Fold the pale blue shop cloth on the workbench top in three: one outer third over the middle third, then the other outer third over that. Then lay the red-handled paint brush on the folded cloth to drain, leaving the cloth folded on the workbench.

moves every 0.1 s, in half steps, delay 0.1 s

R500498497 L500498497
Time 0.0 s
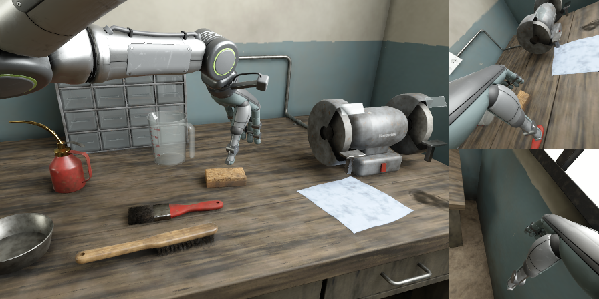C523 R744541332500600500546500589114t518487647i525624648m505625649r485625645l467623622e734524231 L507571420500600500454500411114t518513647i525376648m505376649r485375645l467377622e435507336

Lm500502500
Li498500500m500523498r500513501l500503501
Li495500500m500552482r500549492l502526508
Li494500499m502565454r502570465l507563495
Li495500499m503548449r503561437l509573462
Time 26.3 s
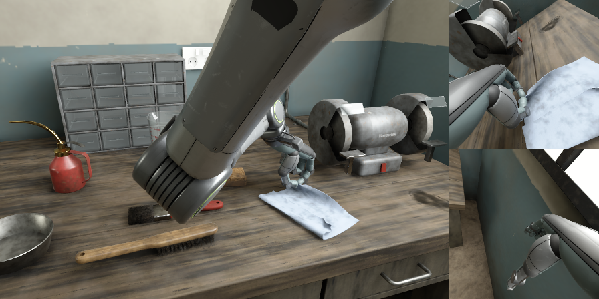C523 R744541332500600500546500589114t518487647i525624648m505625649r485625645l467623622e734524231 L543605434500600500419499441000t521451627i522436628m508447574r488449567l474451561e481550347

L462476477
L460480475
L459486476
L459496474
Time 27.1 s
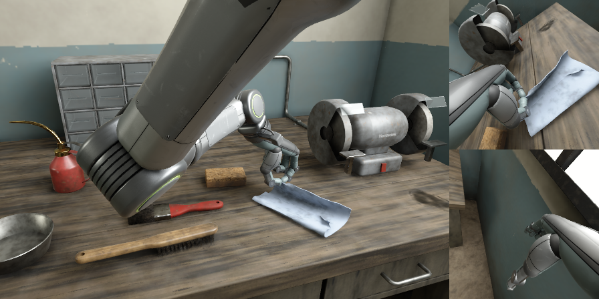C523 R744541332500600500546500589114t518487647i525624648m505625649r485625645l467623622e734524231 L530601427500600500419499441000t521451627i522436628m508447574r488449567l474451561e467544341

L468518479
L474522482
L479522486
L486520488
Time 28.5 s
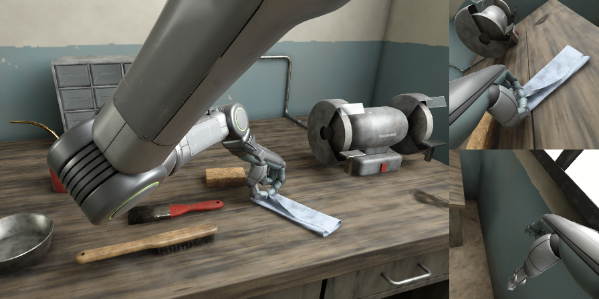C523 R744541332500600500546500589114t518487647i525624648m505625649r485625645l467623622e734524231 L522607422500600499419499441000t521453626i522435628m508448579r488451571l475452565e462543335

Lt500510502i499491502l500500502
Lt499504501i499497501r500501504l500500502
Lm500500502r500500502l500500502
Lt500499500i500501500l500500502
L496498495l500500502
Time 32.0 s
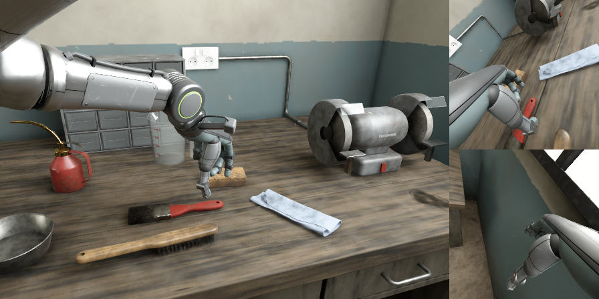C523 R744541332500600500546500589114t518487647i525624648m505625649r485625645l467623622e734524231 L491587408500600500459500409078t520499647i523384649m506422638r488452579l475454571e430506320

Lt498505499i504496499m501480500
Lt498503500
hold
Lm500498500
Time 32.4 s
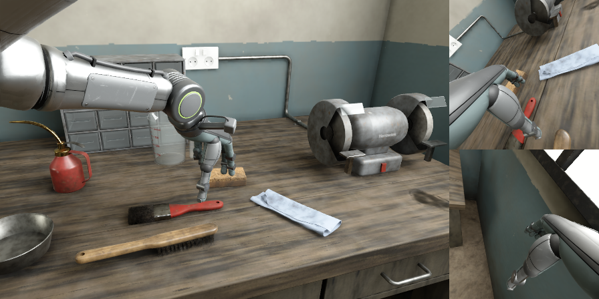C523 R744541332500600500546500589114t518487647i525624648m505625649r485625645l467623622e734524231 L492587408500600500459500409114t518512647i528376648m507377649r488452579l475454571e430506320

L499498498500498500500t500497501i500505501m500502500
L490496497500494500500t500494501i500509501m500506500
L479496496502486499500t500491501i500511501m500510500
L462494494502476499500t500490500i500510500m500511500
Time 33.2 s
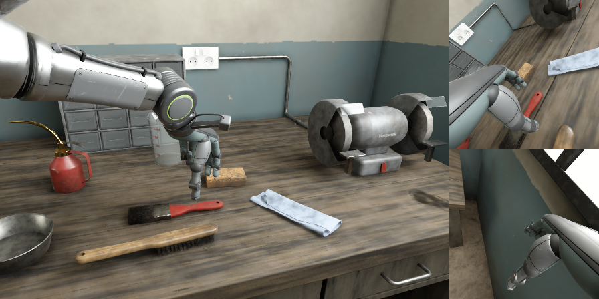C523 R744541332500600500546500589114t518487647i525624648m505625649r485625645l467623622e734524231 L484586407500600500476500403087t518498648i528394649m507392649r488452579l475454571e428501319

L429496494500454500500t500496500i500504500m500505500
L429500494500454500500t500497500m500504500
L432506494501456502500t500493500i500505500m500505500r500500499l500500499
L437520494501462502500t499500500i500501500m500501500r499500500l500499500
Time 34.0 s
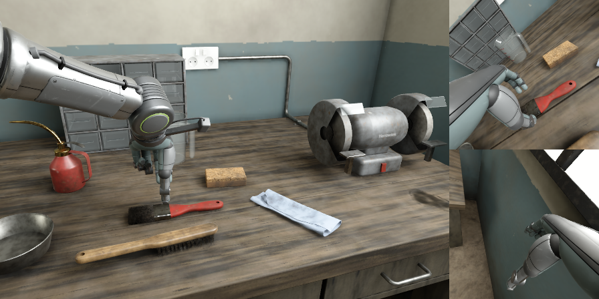C523 R744541332500600500546500589114t518487647i525624648m505625649r485625645l467623622e734524231 L462591406500600500523500403066t518487648i528403649m507402649r488452579l474453571e426498315

L493508498
hold
hold
hold
hold
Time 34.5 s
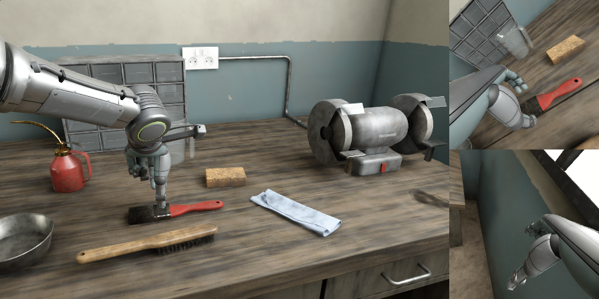C523 R744541332500600500546500589114t518487647i525624648m505625649r485625645l467623622e734524232 L460593406500600500526500403068t518487648i528402649m507401649r489452579l474454571e427501314

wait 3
L502506499
L502518499
L500536497501498502500
L500546497
L499548496
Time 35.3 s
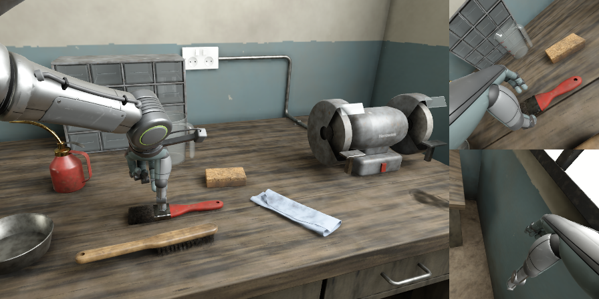C523 R744541332500600500546500589114t518487647i525624648m505625649r485625645l467623622e734524232 L460597406500600500526500403068t518487648i528402649m507401649r489452579l474454571e430507312

L502540496
L500526497
L500516497
hold
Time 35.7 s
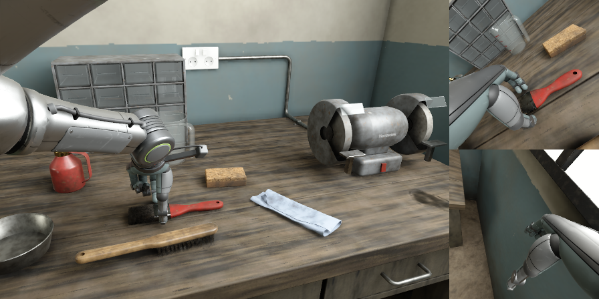C523 R744541332500600500546500589114t518487647i525624648m505625649r485625645l467623622e734524231 L460604406500600500527501404068t518487648i528402649m507401649r489452579l474454571e432513310

hold
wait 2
L500500500
hold
L499502498
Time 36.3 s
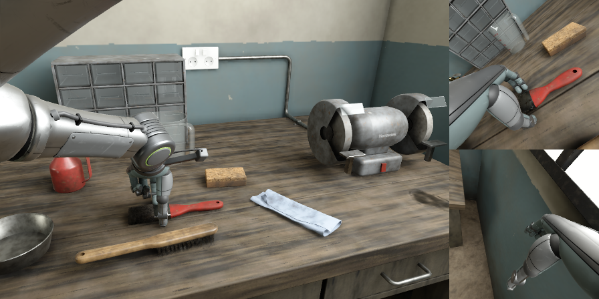C523 R744541332500600500546500589114t518487647i525624648m505625649r485625645l467623622e734524232 L460605406500600501527501404068t518487648i528402649m507401649r489452579l474454571e433515309

L500502497
hold
hold
L499502498
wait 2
Li500499500
Lt501501500
Lt501497500i500503500m500503500
L499504498t500495500i500505500m500505500
hold
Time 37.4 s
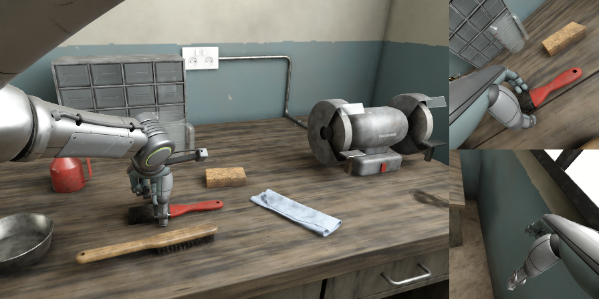C523 R744541332500600500546500589114t518487647i525624648m505625649r485625645l467623622e734524232 L460605406500600500527500404067t517487648i528402649m507402649r489452579l474454571e433515310

L499502498i500504500m500504500
hold
Lm500502500r500500499
Lt501488499i500506499m500505499r500500497l501499497
Lt502480498i499510499m500508498r500500496
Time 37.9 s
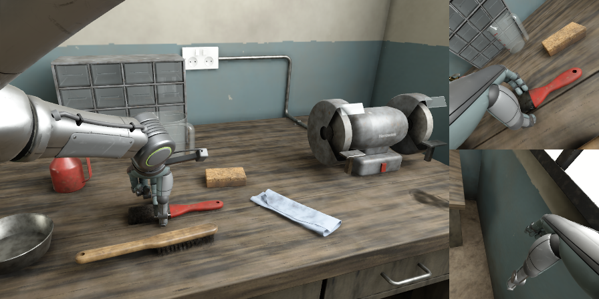C523 R744541332500600500546500589114t518487647i525624648m505625649r485625645l467623622e734524232 L460605406500600500527500404060t517485648i528406649m507408649r489452578l474454571e433515310

Lt502480497i499510499m500509498l501499497
L499504498t501483497i499509499m500509498r500500496l501499497
Lt501484497i500509498m500509498
L499502498t501484497r500500497l500499497
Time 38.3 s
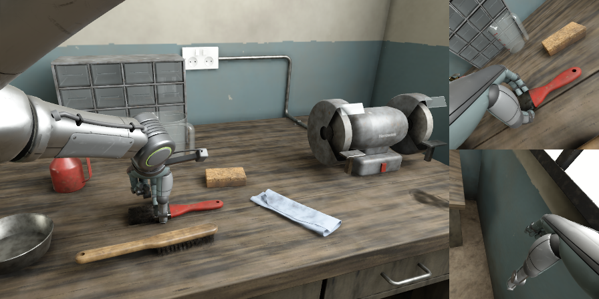C523 R744541332500600500546500589114t518487647i525624648m505625649r485625645l467623622e734524232 L460605406500600500527500404046t518476647i528412649m507412648r489452574l475452567e433515310

Lt501483497i500510498m500509498r500500497l500500497
Li499509499r499499497l500500497
Lr499499497l500499497
L498504497
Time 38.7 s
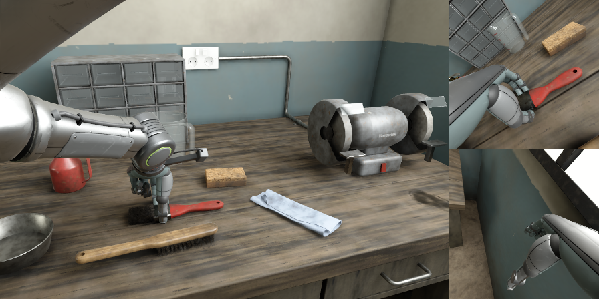C523 R744541332500600500546500589114t518487647i525624648m505625649r485625645l467623622e734524232 L460605406500600500527500404046t518476648i528413649m508413648r488452570l475452563e433515310

Lr500499498l500499498
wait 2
L499498498500500500500r500498499l500499499
L499494498
L499482498
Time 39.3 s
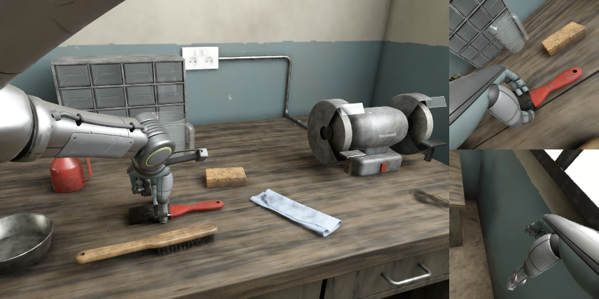C523 R744541332500600500546500589114t518487647i525624648m505625649r485625645l467623622e734524232 L460605406500600500527500404046t518476648i528413649m508413648r488451568l474451561e433515310

L499468498
L500448497
L503438498
L514434499500506500500
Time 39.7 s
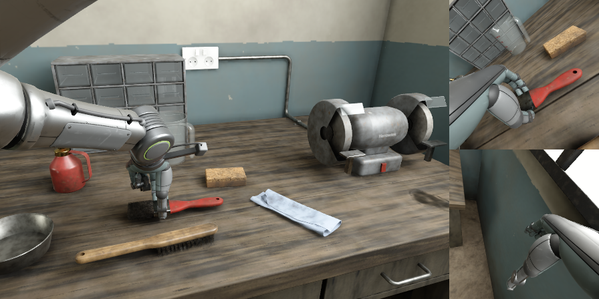C523 R744541332500600500546500589114t518487647i525624648m505625649r485625645l467623622e734524232 L460599406500600500527500404046t518476648i528413649m508413648r488449567l474450560e430507312

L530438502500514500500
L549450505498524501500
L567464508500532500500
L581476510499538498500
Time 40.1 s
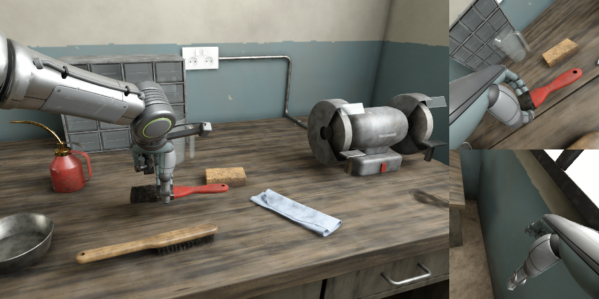C523 R744541332500600500546500589114t518487647i525624648m505625649r485625645l467623622e734524232 L464591406499600500520500402046t518476648i528413649m508413648r488449567l474450560e427500315

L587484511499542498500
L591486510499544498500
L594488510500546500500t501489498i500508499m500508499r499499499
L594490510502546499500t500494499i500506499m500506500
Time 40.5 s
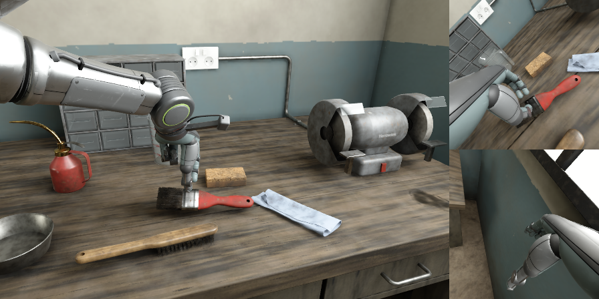C523 R744541332500600500546500589114t518487647i525624648m505625649r485625645l467623622e734524232 L478587408499600500497500400023t519461645i527421648m507421646r488449567l474450560e429503318

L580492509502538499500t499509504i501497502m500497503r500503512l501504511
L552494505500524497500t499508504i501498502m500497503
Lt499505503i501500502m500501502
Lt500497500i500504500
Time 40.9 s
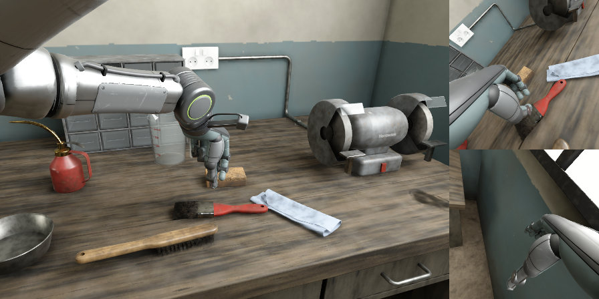C523 R744541332500600500546500589114t518487647i525624648m505625649r485625645l467623622e734524231 L492586410499600500474500403025t518464647i528421649m507421649r488452576l475454568e432510320

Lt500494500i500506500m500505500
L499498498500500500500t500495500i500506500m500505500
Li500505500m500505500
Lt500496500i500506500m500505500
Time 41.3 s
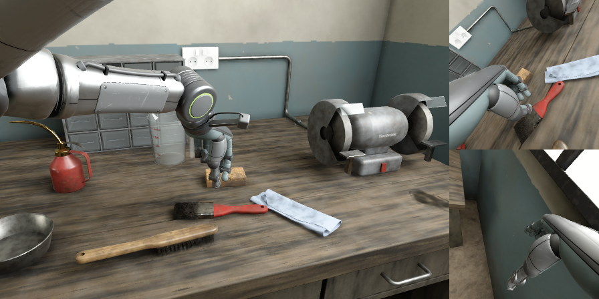C523 R744541332500600500546500589114t518487647i525624648m505625649r485625645l467623622e734524231 L493586410500600500473500404015t518460648i528427649m507427649r488452579l475454571e432510321

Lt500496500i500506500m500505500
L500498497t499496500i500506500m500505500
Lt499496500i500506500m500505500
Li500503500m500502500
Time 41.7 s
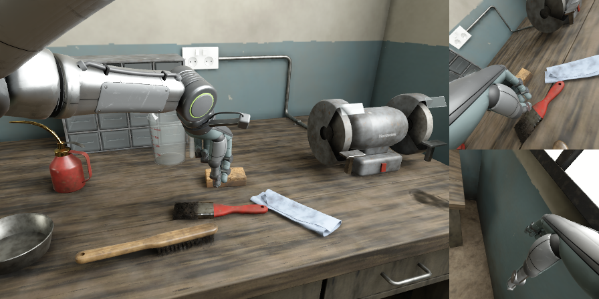C523 R744541332500600500546500589114t518487647i525624648m505625649r485625645l467623622e734524231 L493586410500600500473500404004t518456648i529434650m507433649r488452579l475454571e433511321

L498500497500498500500t500504500i500494500m500495500
L495504496500494500500t500509500i500488500m500490500
L491508495500486500500t500512500i500484501m500488500
L484514492500478500500t500512500i500487500m500488500
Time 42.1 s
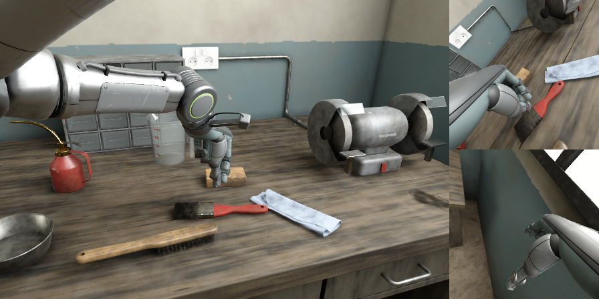C523 R744541332500600500546500589114t518487647i525624648m505625649r485625645l467623622e734524231 L493586410500600500474500403008t518457648i528432650m507431649r488452579l475454571e433511321

L480518490502472499500t500512500i500489499m500489500
L477520490502468499500t500512500i500490499m500489500
L477522490500468500500t500512500i500489500m500489500
L478520492500468500500t500512500i500489500m500489500
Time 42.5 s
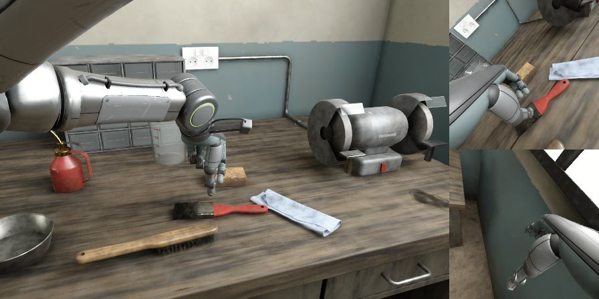C523 R744541332500600500546500589114t518487647i525624648m505625649r485625645l467623622e734524231 L490589409500600500488500401038t517472648i529416649m507416649r488452579l475454571e434514318

L481518492501472502500t500512500i500489500m500489500
L485514494501478502500m500492500
L491508495500486500500
hold
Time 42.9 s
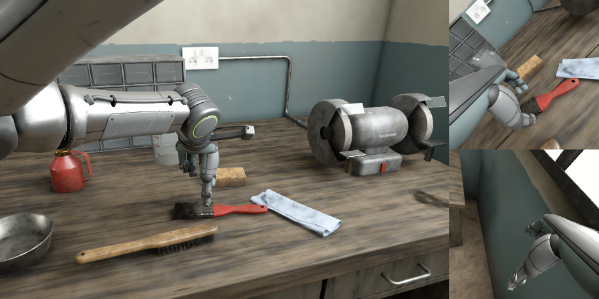C523 R744541332500600500546500589114t518487647i525624648m505625649r485625645l467623622e734524231 L486593408500600500505500400065t517486648i529403649m507403649r488452579l475454571e436519315

hold
hold
L499508498
L499520498
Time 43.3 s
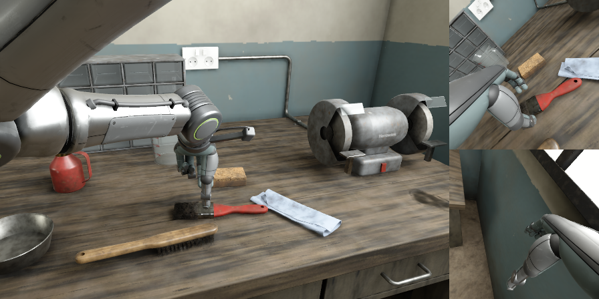C523 R744541332500600500546500589114t518487647i525624648m505625649r485625645l467623622e734524231 L486593408501600500508500400068t517487648i529402649m507401649r488452579l475454571e436520314

L498538497501498502500
L498548497
L498548497
L499540498
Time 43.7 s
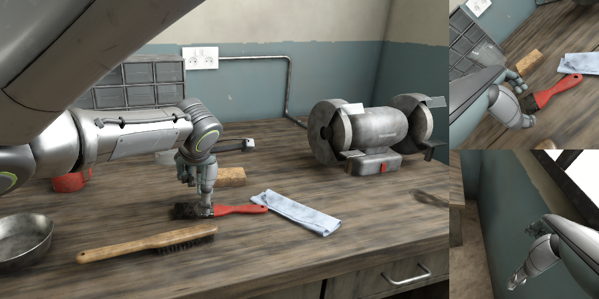C523 R744541332500600500546500589114t518487647i525624648m505625649r485625645l467623622e734524231 L485600408500600500509500400068t517487648i529402649m507401649r488452579l475454571e440525312

L500526500500500500500
L500516500
hold
hold
